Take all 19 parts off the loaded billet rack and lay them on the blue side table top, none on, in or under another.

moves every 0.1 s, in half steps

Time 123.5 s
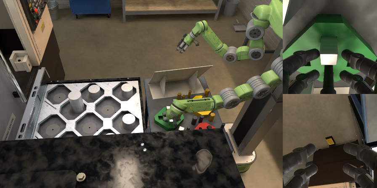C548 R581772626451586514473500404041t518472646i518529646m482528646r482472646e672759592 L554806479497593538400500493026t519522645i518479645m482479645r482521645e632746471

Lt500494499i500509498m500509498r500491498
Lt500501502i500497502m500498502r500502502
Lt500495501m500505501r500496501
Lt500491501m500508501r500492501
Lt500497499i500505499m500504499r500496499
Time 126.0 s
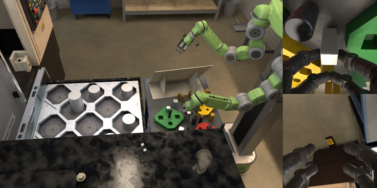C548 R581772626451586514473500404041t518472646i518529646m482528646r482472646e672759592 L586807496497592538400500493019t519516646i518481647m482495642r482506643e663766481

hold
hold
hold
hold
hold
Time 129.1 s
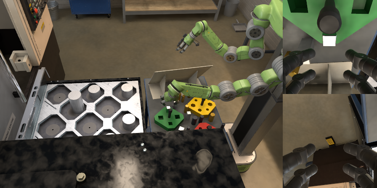C548 R581772626451586514473500404041t518472646i518529646m482528646r482472646e672759592 L552796506497593538400500493042t519529647i518471646m482471646r482529647e631744483

L502562500t500495500i500504500m500505500r500495500
L502542498t500499500i500501500m500501500r500498500
L504518499t500494498i500508498m500508498r500491498
L504504499t500498500i500502500m500502500r500498500
Lt500494499i500507499m500507499r500492498
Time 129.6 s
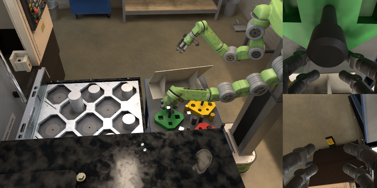C548 R581772626451586514473500404041t518472646i518529646m482528646r482472646e672759592 L552806506497593538400500493029t519523646i518478645m482478646r482522646e631746483

Lt500489497i500514496m500514496r500485495
L502498500t500501501i500498501m500498501r500502501
Lt500505501r500507502
Lt500506502i500494502
Lt500501501i500499501m500505501r500495501
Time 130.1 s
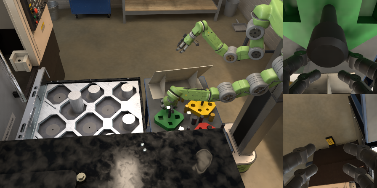C548 R581772626451586514473500404041t518472646i518529646m482528646r482472646e672759592 L551806506497593538400500493031t519524647i518477647m482477647r482522646e631746484

Lt499500500m500512500r500489500
Lt500498500i500501500m500509500r500491500
Lt500490498i500512497m500508497r500493497
Lt500497500i500503500m500502500r500498500
Lt500494500i500507500m500502500r500498500
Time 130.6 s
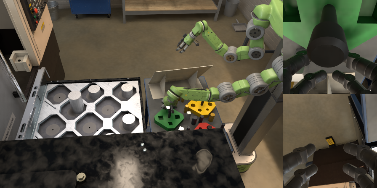C548 R581772626451586514473500404041t518472646i518529646m482528646r482472646e672759592 L552806506497593538400500493022t518519646i518481646m482489645r482511645e631746484

Lt500496499i500506498m500504499r500496499
Lt500489496i500516494m500514494r500487494
Lt500484493i500524489m500521489r500479489
Lt500484493i500524489
L502490498t500483493i500526489m500518491r500482491
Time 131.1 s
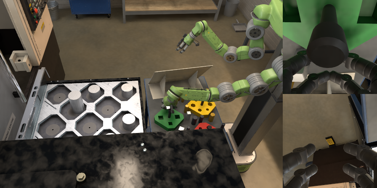C548 R581772626451586514473500404041t518472646i518529646m482528646r482472646e672759592 L552806506497593538400500493019t518517646i518482646m482495643r482505643e631746484

L502474498i500525489
L502450500
L504422503500498500500
L502418521500492500500
L498438553500484500500
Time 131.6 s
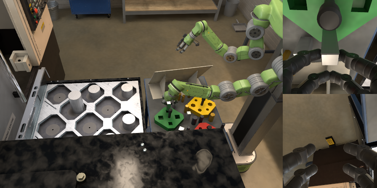C548 R581772626451586514473500404041t518472646i518529646m482528646r482472646e672759592 L551792507495593538401499490019t518517646i518482646m482495644r482505644e631744484

L495466579500478498500
L495486593500474498500
L494512584500474500500
L496544564500480502500
L499566536502488502500
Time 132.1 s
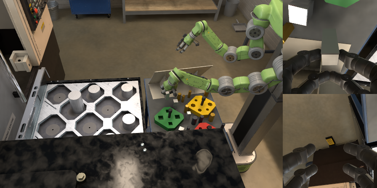C548 R581772627451586514473500404041t518472646i518529646m482528646r482472646e672759592 L549793528488593535405500469019t518517646i518482646m482495644r482505644e633745495

L502574513
L502564498
L503544494500500500500
L503522494
L504508499
